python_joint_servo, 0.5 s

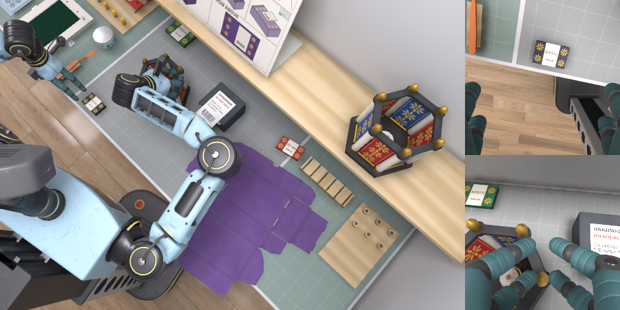R joints 101 9 -96 100 -122 89 7, 519 39 182, 67 -6 -74, -8 -100 0, 11, tips 19 -13 131, 19 14 131, -19 14 131, -19 -13 131. L joints 15 92 4 133 -76 102 -45, 326 323 190, 0 0 -100, 0 -100 0, 112, tips 19 66 131, 19 -66 131, -19 -66 131, -19 66 131. Torso joints 634. Base. Camera 173 -390 1154, 24 15 -96, 54 -84 0
right.servo_j([1.765, 0.163, -1.670, 1.747, -2.124, 1.550, 0.125])
right.gripper.move(0.011)
right.move_thumb(0.019, -0.013, 0.131)
right.move_index(0.019, 0.014, 0.131)
right.move_middle(-0.019, 0.014, 0.131)
right.move_ring(-0.019, -0.013, 0.131)
left.servo_j([0.253, 1.601, 0.075, 2.328, -1.320, 1.787, -0.789])
left.gripper.move(0.112)
left.move_thumb(0.019, 0.066, 0.131)
left.move_index(0.019, -0.066, 0.131)
left.move_middle(-0.019, -0.066, 0.131)
left.move_ring(-0.019, 0.066, 0.131)
torso.move(0.634)
base.move(0.000, 0.000, 0.000)

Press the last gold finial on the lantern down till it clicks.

right.servo_j([1.792, 0.164, -1.639, 1.760, -2.091, 1.580, 0.118])
right.gripper.move(0.035)
right.move_thumb(0.019, -0.031, 0.131)
right.move_index(0.019, 0.031, 0.131)
right.move_middle(-0.019, 0.032, 0.131)
right.move_ring(-0.019, -0.032, 0.131)
left.servo_j([0.257, 1.595, 0.074, 2.328, -1.323, 1.792, -0.787])
